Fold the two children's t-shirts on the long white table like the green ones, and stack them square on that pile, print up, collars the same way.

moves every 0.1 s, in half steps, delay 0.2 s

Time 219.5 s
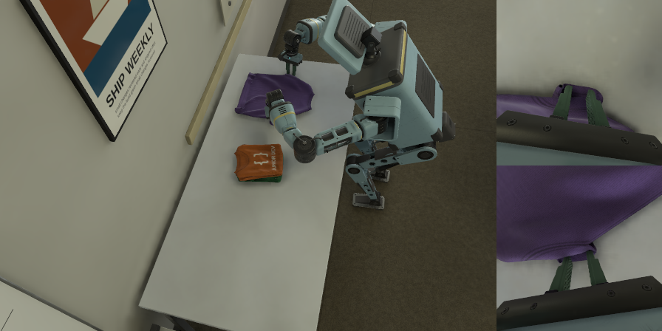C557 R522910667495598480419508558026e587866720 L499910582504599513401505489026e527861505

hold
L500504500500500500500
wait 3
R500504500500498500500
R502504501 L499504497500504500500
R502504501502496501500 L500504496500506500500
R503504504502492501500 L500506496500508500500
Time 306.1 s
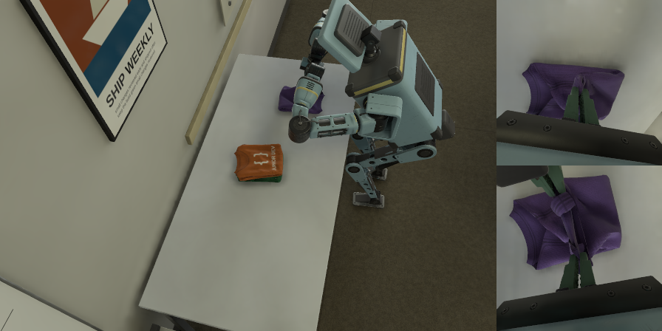C557 R540895632469593483407474524005e576861713 L533895603475596510407473524005e523852525

R516518495 L516518495
R511514497 L513512498501500503500
R508508498499500502500 L506508497
hold
L500500500
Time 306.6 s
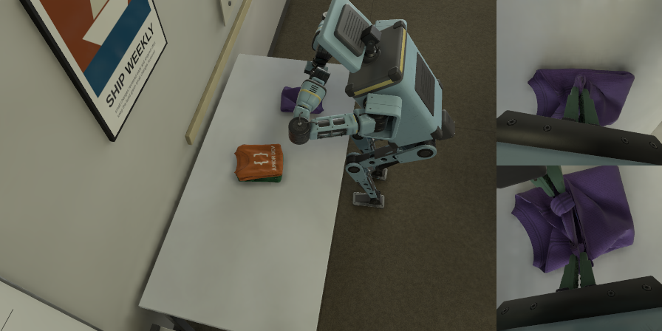C557 R544899631468593483407473524005e577864713 L537899602474596510407472524005e523854525

hold
hold
L500500500
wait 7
R499504502501498498500 L503502499499500497500
R501508503501496494500 L505506498498498495500
R504512500499496493500 L507510499498496495500
R505512498498496492507 L507510499498494492510
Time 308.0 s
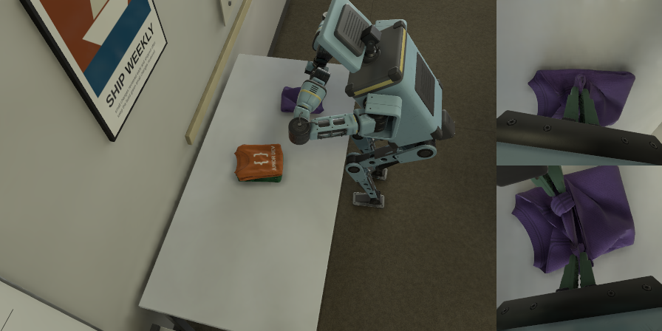C557 R544900631469593483407473523005e577864714 L538900602475596510407473524005e523855525

R504508500498494492500 L505508498498494492507
R502504501499494490508 L503504499499494490510
R503500499498494487500e498492499 L501500498497496489500
R500496500498496487512 L500494500498496487520
R497490501498496487500 L497490501498496487500
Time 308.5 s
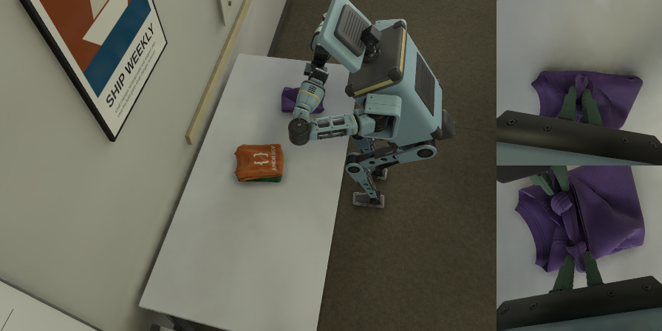C557 R545902631477595481404480519020e577865714 L539902602481598507404480520012e523857526

R496488500496496486512 L496488500496496486512
R496488500496496486500 L495490502496496486500
R495494502498498487500 L495494502498498487500
R495502502498500487500 L495504502499500488500
R496510500499500490500 L496510500499500490500e501502498
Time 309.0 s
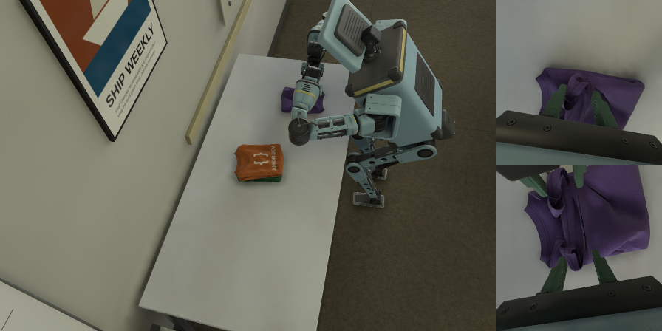C557 R544900631490597477402493516044e576864713 L538899602494600504402493517044e523857526

R497514501 L497514501
R502514501500500500496 L502514501498500499496
R510512499 L510512499500500500500
R518508496500502500491 L518506496500500500490
R525504495 L523504494
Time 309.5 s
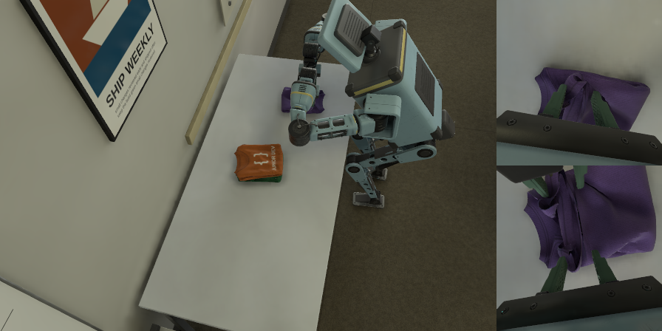C557 R544902631496597476401500516040e576865712 L538902602501600503401500516041e523858525

R528504495500500500496 L528504495500500500497
R530504496 L531504494
R531504494500500500495 L531504494500500500493
R528502495 L529502493
R525500495 L523500494
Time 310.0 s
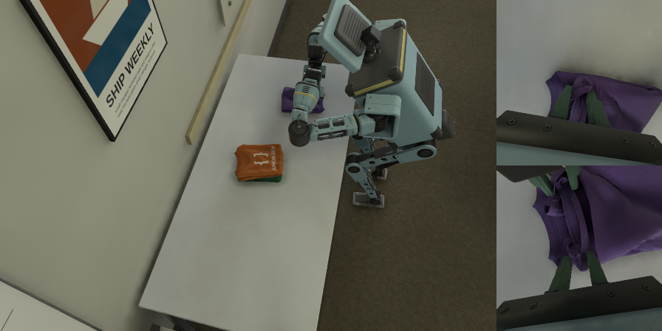C557 R551903630496597476401500516022e578867714 L545903601500600503401500516021e523859526

R520496497 L518496496
R513488498 L513490498500500500503
R505478498 L505478498
R500470500501500498505 L500470500501500498506
R489466503499500497500 L488466501499500497500
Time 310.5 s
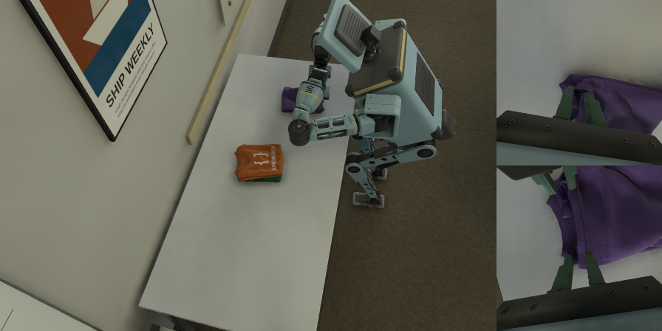C557 R556902629496597476401500516022e578866714 L550903600500600503401500516021e523859527

R478464504498498495503 L478466502497500496503
R468468505 L468468505498500495500
R462472507500500496500 L462472507
R461480509e492482493 L462478507
R464486508 L465486506
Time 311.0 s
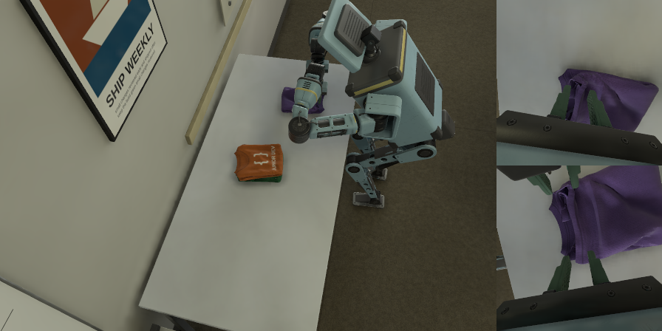C557 R551893630499597476401503516030e575861712 L545893600504600503401503516030e523854526

R472492505 L470492504
R481496506 L478496504
R489500503
hold
hold
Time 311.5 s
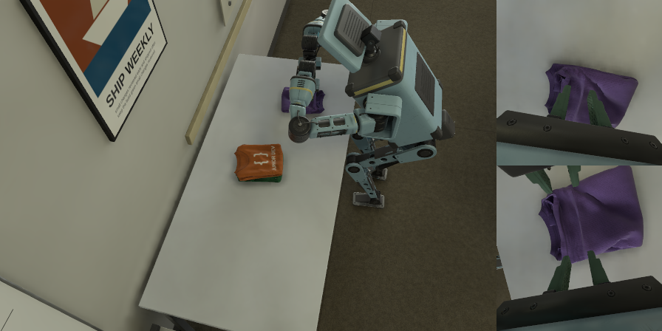C557 R544890632500597476401504516030e574859711 L537890601504600503401503516030e523853526

hold
R490500501 L490500501
R478500504498500499503 L479500505499500497503e500494500
R462500507 L463502505
R450500509499500497505 L452502508499500497500
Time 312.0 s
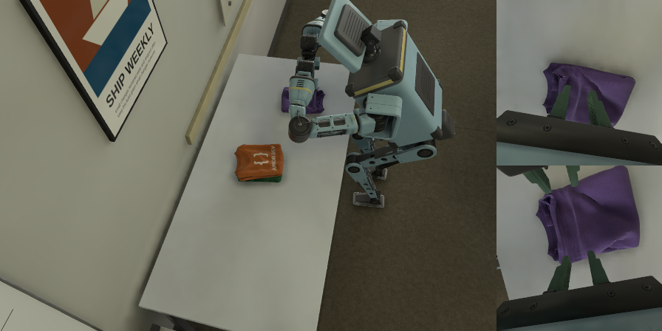C557 R541890632500597476401504516030e574859711 L535890602504600502401504516034e523853526

R443500508499500497500 L448502508500500496500
R443500508499500497500 L445502509500500496504
R443502508 L442502510
R443506508499500497504 L442506510499500497500
R442512507 L444512511
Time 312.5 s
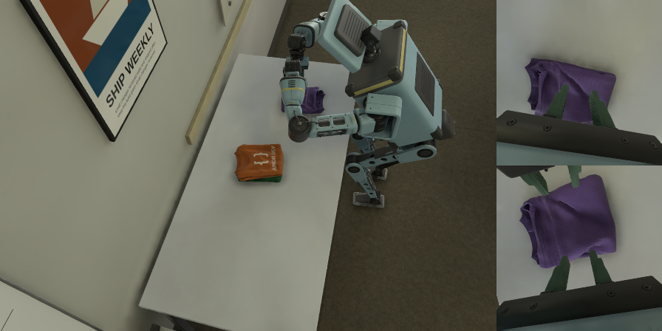C557 R528890634503597475402507516035e571859707 L522891603508600502402507516037e523853527

R443520508499502497500 L444520511499500497503
R454528505500502496500 L455528507500500496500
R469534503500500496500 L469534506e500510509
R483534502499500497500 L482532504499500497500
R492526502 L492526502
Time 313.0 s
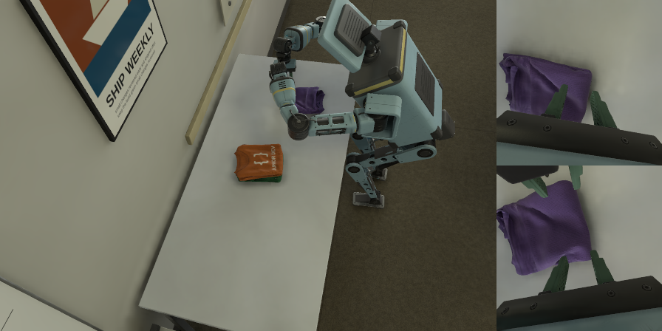C557 R514896635507596475402511516039e566860699 L509896605512599502402511516040e523855531

R497516501 L499516502
hold
hold
hold
R502504501 L501504498
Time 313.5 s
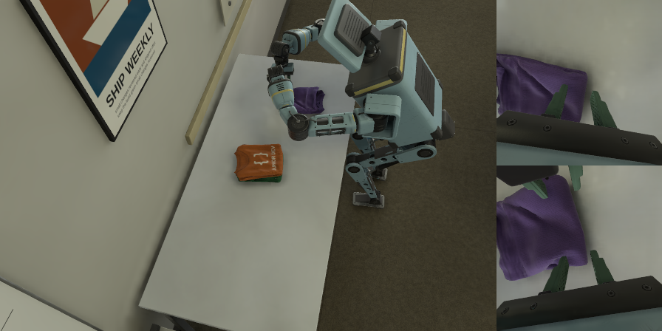C557 R512901636507596474402512516039e565862698 L507901606513599501402512516040e523857532

R502510501 L501510498500498500500
R502516501 L503516499
R502520501499500497500 L503518499
R502522501 L500520500
R501520498 L500520500
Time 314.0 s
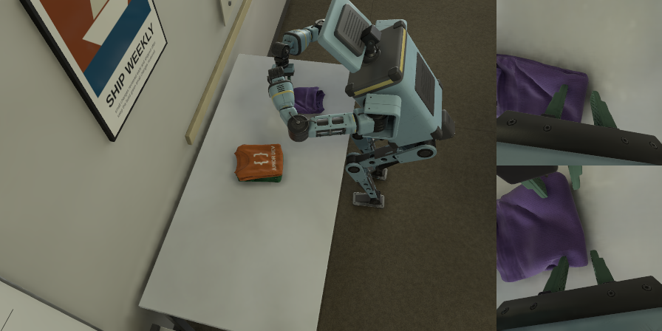C557 R512903636507596474402512516039e566863698 L507903606513599501402512516040e523858532

R500518500 L500518500
R500514500 L500514500
R500508500 L500508500
hold
hold
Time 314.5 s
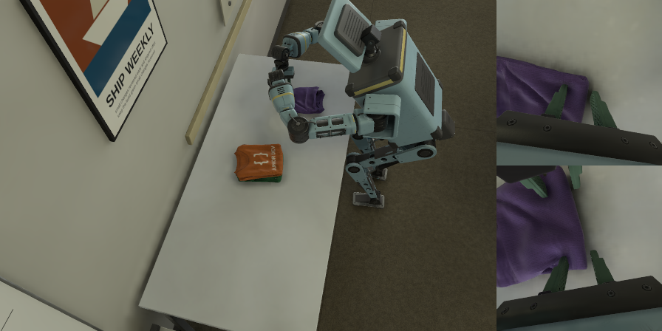C557 R513908636508596474402513516039e566866698 L508908606513599501402512516041e523861532

hold
R500502500 L500502500
R500504500 L500504500
R500504500 L500506500
R501506498 L500506500
R499506497 L502506501
R499506497 L502506501
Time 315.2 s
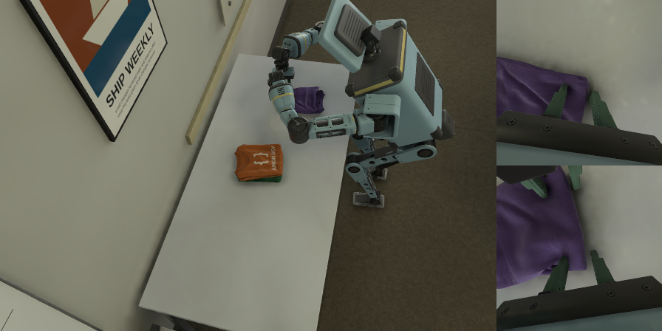C557 R513909636508596474402513516039e566867698 L508909605513599501402512516041e523862531

R501506498 L500506500
hold
R500504500 L500504500
L500506500
R501506498
R503506499 L503504499
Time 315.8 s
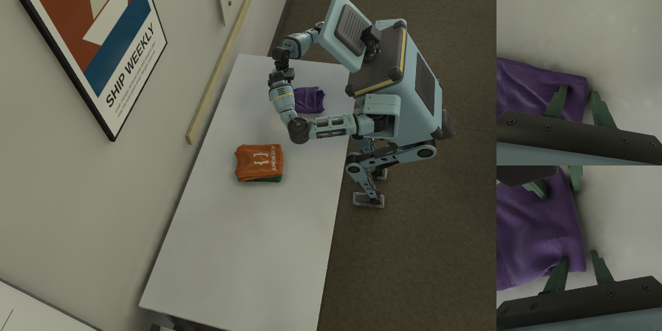C557 R513909635508596474402513516039e566867698 L508910606513599501402512516041e523862531

R503506499500498500496 L504504500502500501495
R505506498 L505506498
R505504498502500501495 L504506497500500500494
L503506499
R503506499500500500493 L503506499500500500492
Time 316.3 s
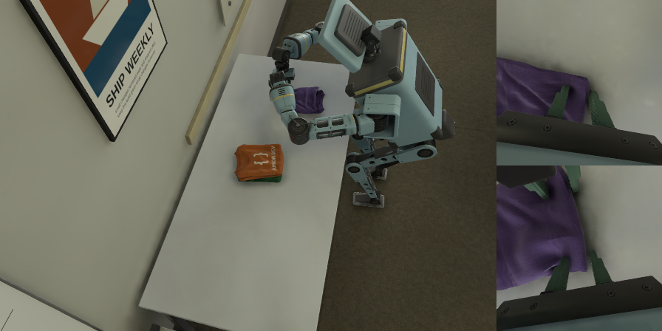C557 R513909635509596474402513515035e566867698 L509910605512599502402512516036e523863531

hold
R503508499500500500495 L503506499500500500496
R504506500
R504506500500500500494 L504506497499500502493
R505506498 L505506498
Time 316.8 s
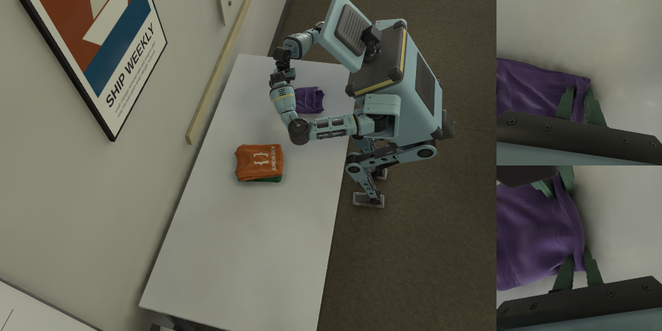C557 R514909635508596474402513516019e567867699 L510910605513599502402512516020e523863530

R505508498500500500495 L505506498498500499495
R504506500 L505506498
R504506502500500500496 L504506500500500500496
R506506501 L504506500
hold
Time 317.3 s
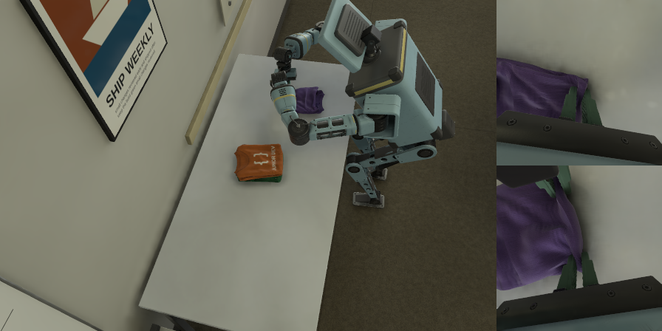C557 R516909634508596473402512516007e567868700 L511909605513599502402512516008e523863530

L503508499
hold
R502508501 L502506501
hold
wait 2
R501506503
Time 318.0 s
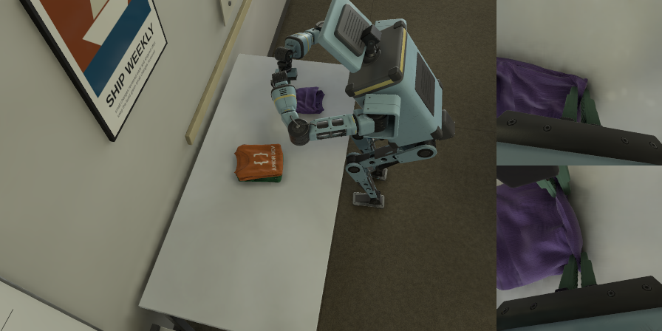C557 R516909634508596473402512516007e567868700 L511909605512599502402512516008e523863530

hold
hold
R502508501
hold
hold
hold
hold
R501506503
hold
hold
R500508500
hold
hold
R501506503
hold
hold
R502508501
hold
hold
hold
hold
hold
hold
R501506503
hold
hold
R500508500
hold
hold
R501506503
hold
hold
R502508501
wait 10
R501506503
hold
R499508502
hold
hold
R502502501 L503502499
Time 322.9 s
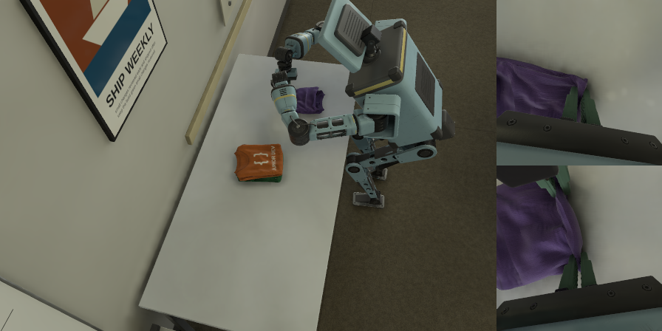C557 R516909634508596473402512516007e567868700 L511909605512599502402512516008e523863530

R502498501502500501500 L503498499500500500500
R502490501504500502500 L503490499501500503500
R502482501503500504500 L501482498500500504500
R502474501502500505500 L501474498500500504500
R500470500503500506500 L503470499500500504500
R500464500502500508500 L500464500501502507500
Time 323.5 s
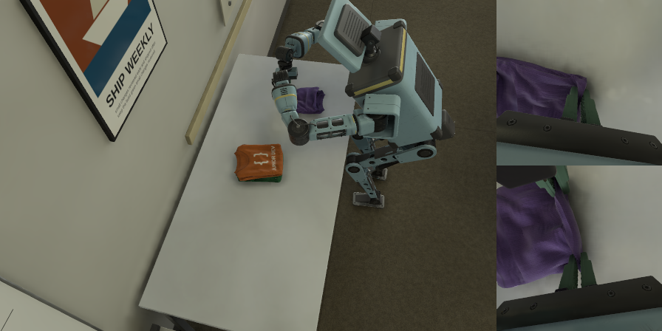C557 R517906634506597475402510516007e568866701 L512906605510599502402510516008e523861529

R500458500503500511500 L498460499502502513500
R499454502502502513500 L497454501503500515500
R497450501503502515500 L499450502503500515500
R499448502503500515500 L499448502503502515500
R499446502503500515500 L496446503503502515500
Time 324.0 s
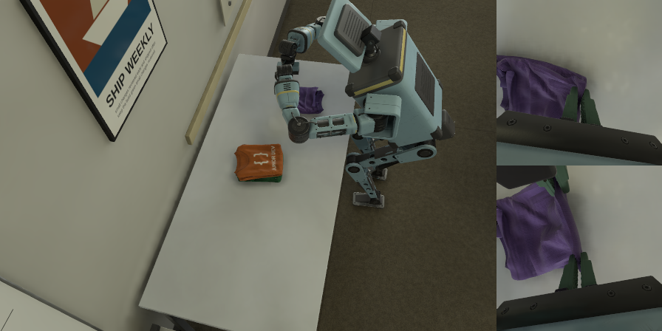C557 R516897634497597477401501517007e568861702 L511897605501600503401501516008e523856528

R495446502502500517500 L494448503503500515500e501462503
R492446502502502517500 L493448505503500515500
R490448506505502516500 L488448505502502517500
R487446507505502516500 L485446506502504517500
R483446507502502517500 L480446507504502518500
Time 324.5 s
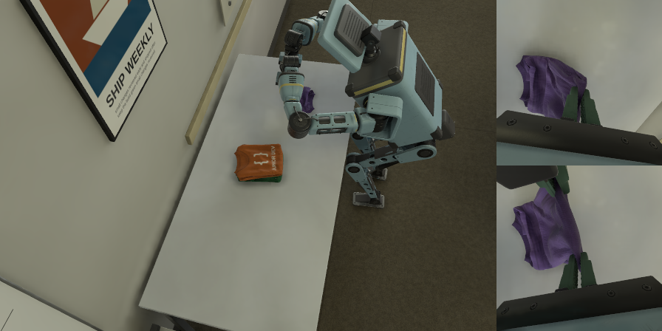C557 R515882635482596479403486517007e569854704 L510882606487599506402486517008e523847528

R480448507502502517500 L479448509505502516500
R479452509504502518500 L476452510505502516500
R477454508505502516500 L476454510502502517500
R476454510503502515500 L473454513503502515500
R473456513504502514500 L472456514504502514500
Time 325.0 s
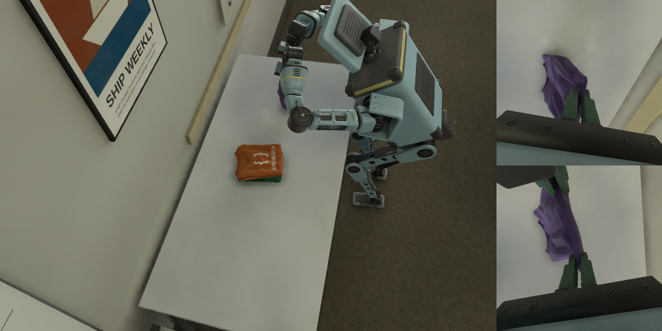C557 R510868637466593483407470518007e569846704 L505868608472595509406470518008e524840530

R469458515504502514500 L467458514504502514500e505474512
R466460513502502513500 L464460517504502514500e507470508
R463460514502500513500 L459460517504502514500e506474515
R461462518504500514500 L456464517502502513500
R458464518503502515500 L456464517504502514500
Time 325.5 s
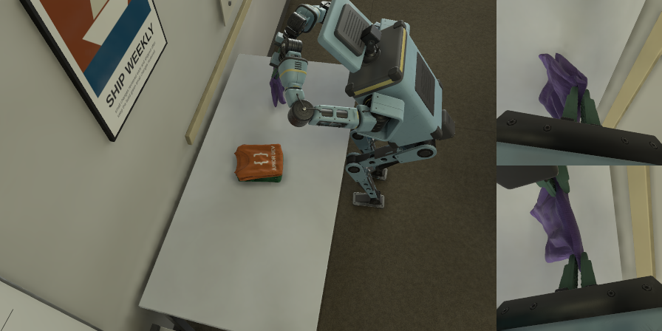C557 R502855641454588486412457519007e569839702 L495855612458590513412456519008e525832533

R457468516502502513500 L456466517504502514500
R457470516502502513500 L456468517502502513500
R457472516502502513500 L455472516502502513500
R457474516503502511500 L455476516503502511500
R456476515503502511500 L455476516503500511500
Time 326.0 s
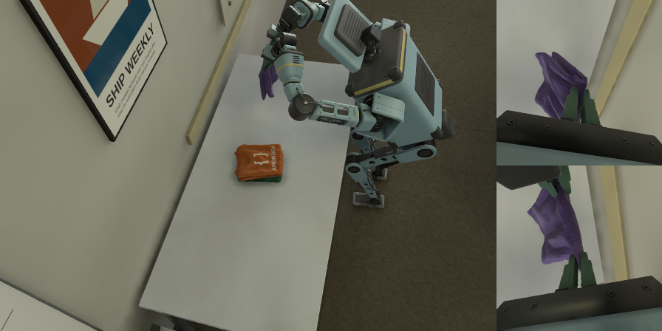C557 R491847644445582489417447519007e568836700 L484847616450585515417447519007e526829537

R454478514503502511500 L453476515503500511500
R454478514501500510500 L453478515503502511500
R457480513502500508500 L456482515502502508500
R459484512502502508500 L458484514502500508500
R465488510502502508500 L464486512502500508500
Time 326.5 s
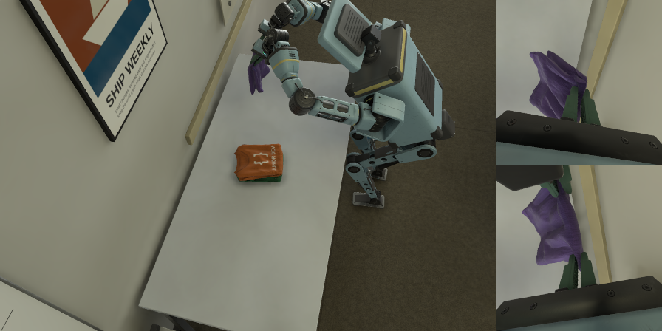C557 R478840649437577491423439518007e566833694 L470840620441579518423439519007e527827544

R467490510 L467488510
R473492508502500505500 L473492508502500505500
R478492506 L478494506502500505500
R484494505500500504500 L482496504
R487496502 L486496504501500503500
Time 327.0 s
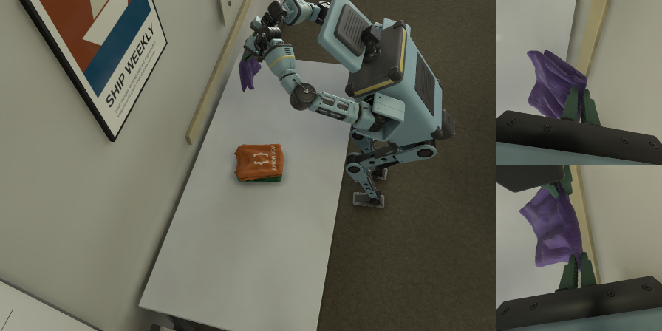C557 R469837651433574493427434518007e564831689 L461837622437576519427435518007e528826549

R493500501
hold
hold
hold
hold
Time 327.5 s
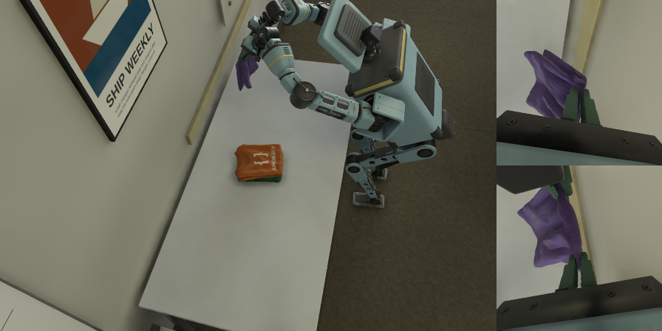C557 R466836651432573493427434518007e564831688 L459837623436575519428434518007e528826551

hold
hold
hold
hold
hold
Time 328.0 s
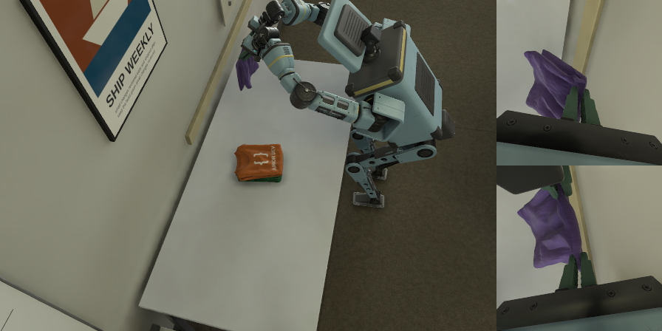C557 R466836651432573493428433518007e564831688 L459837623436575519428434518007e528826551

B500501501
B500504502
B500508503
B501513504
B501517506
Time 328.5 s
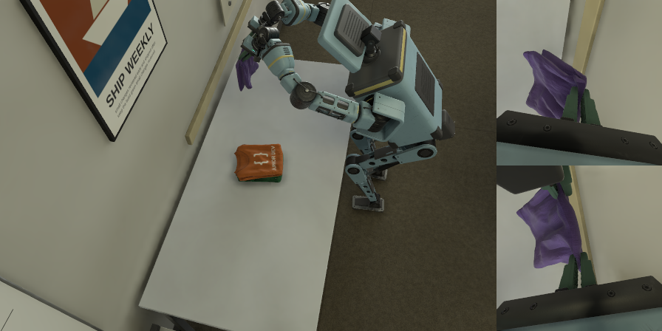C557 R466836651432573492427433518007e563831688 L459837622436575519427434518007e528826550

B501520508
B500523509
B500526510
B501529511
B501531512
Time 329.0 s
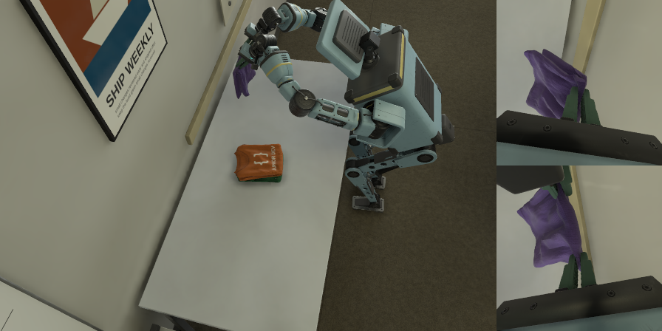C557 R462836637432573491427434516007e558831677 L455837608436575517427434516007e527826538

B501533513
B501535514
B501537514
B501538514
B501538515
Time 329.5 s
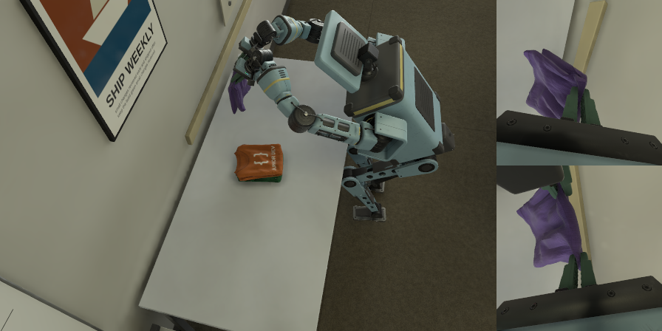C557 R455836609432573487426433512007e548831651 L450837580435575514426434512007e524826510

B501538515
B501538515
B501538514
B501537514
B501535514
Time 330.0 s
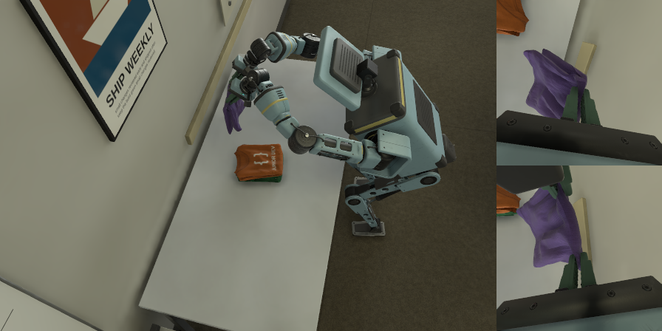C557 R448836578433573484426433508007e539831625 L445837549434575511426434508007e523826484

B501532513
B501530512
B501528511
B500526510
B500523508
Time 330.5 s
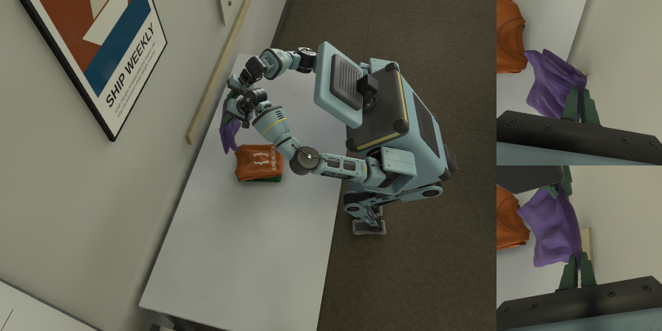C557 R444836551434573480425433504007e533831603 L442837522434575507425434505007e524826461

B501519507
B501515506
B500511505
B500507503
B500503501
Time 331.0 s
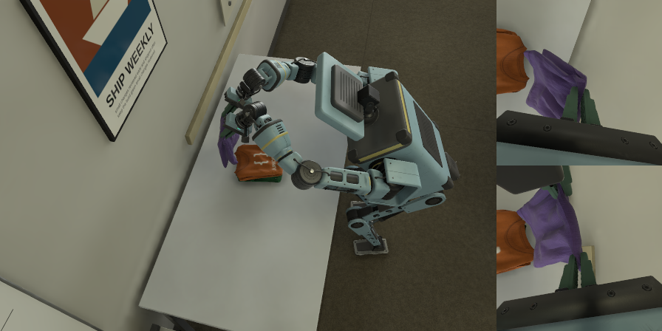C557 R443836536435573479425433502007e530831593 L442837506434575506425434503007e525826450

hold
hold
hold
hold
hold
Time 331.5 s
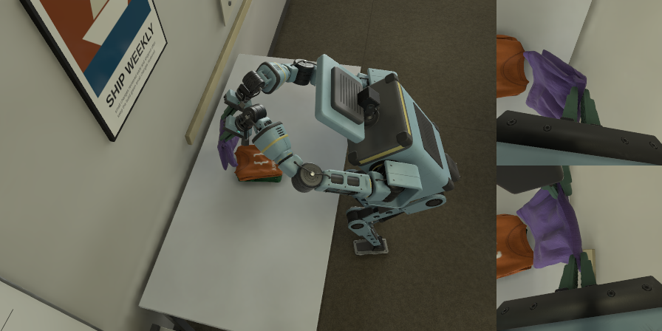C557 R443836533435573478425433502007e530831590 L442837504434575505425434502007e525826448

hold
hold
hold
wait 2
R500504500 L500504500
R499508502 L500508500
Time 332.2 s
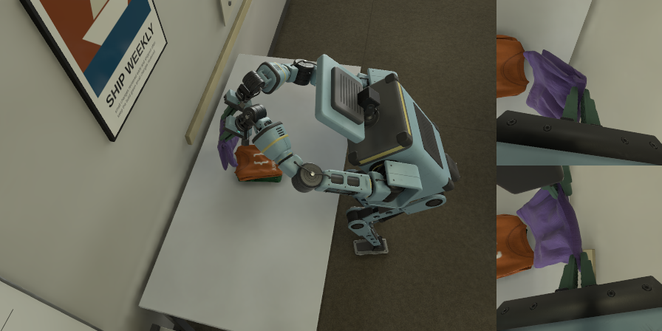C557 R443836533435573478425433502007e530831590 L442837504434575505425434502007e525826448

R496512503 L497512501
R497514501 L497514501
R499520502 L497518501
R499524502499500502500 L497522501
R498528504 L499528502
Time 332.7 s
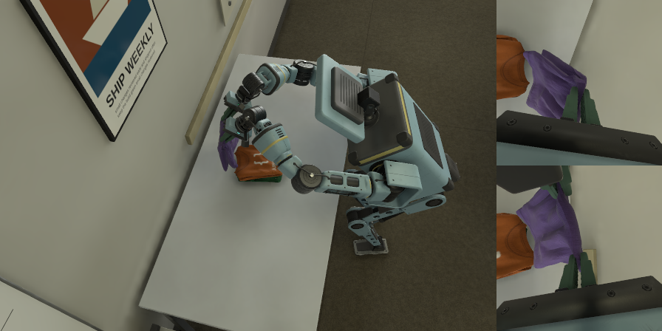C557 R442840533435573478425433502007e529833592 L441840504434575505425433502007e524828447

R499532502 L500532500
R502536501 L503536499502502501500
R504536500 L503538499
R507532499 L507532499
R510528499 L512528499499500502500
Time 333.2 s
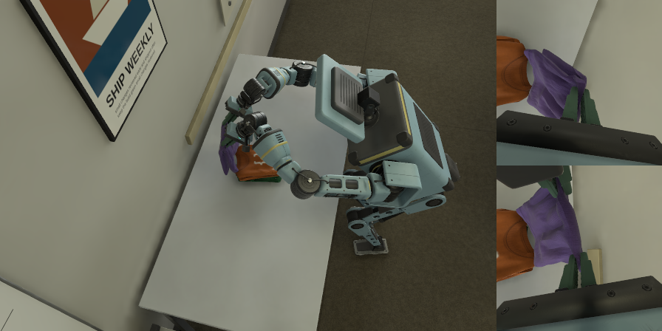C557 R442849534434572478426433502007e529839596 L441849504433574506426433503007e523834444

R522522498499500502500 L522522498
R530516498501500503500 L530516498501500503500
R535510498501500503500 L536508497
R535504498 L536504497499500502500e503496477
R535502498501500503500 L535502498499500502500e505492478
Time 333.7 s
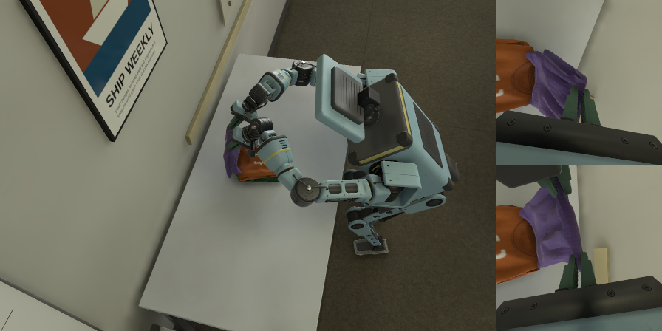C557 R449854534433571478427432502007e530843601 L448854504432573506427432503007e523837437

R535500498 L535502498501500503500
R535502498499500502500 L536502497
R533502497499500502500 L536502497
R533504497501500503500 L535504498499500502500
R535504498 L533506497
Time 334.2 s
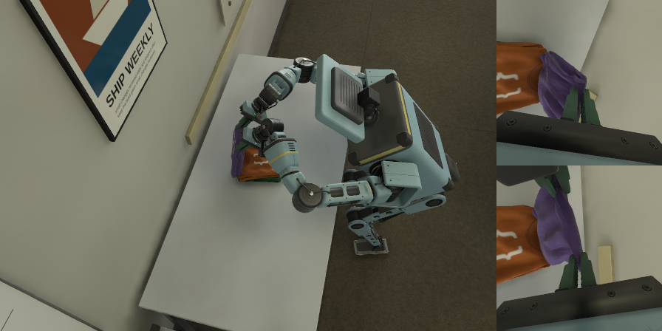C557 R457855533431569478428430503007e532843606 L456854503431572506428430503007e524837433

R535508498 L531508497501500503500
R530510498501500503500 L530510498501498503500
R529514497 L530516498501500503500
R528518499501500503500 L530518498499500502500
R528520499501500503500 L529520497499500502500
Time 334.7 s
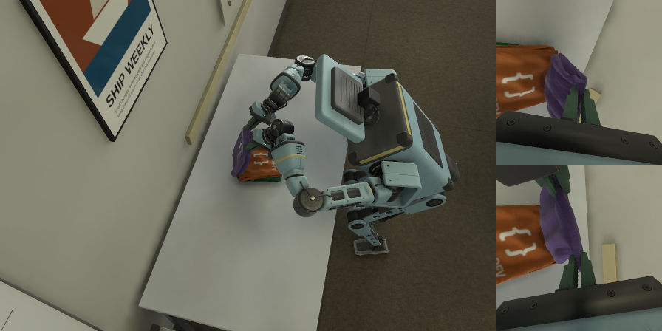C557 R466857533430568479430429503007e533845610 L465857503429570506430429502007e525838429

R525520500500500504500 L525520500500500504500
R522518498 L522518498
R519518499 L519516499501500503500
R516514500501500503500 L514514499
R512514499 L512514499
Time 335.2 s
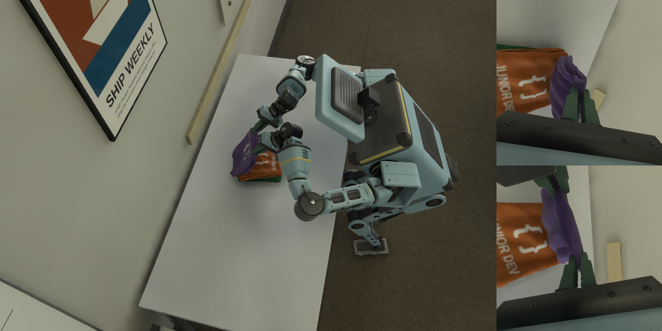C557 R473862533428566478432427503007e535848614 L472862503427568506432427503007e525840426

R507510499 L509510500499500502500
R505508498 L505508498
L503504499
hold
hold
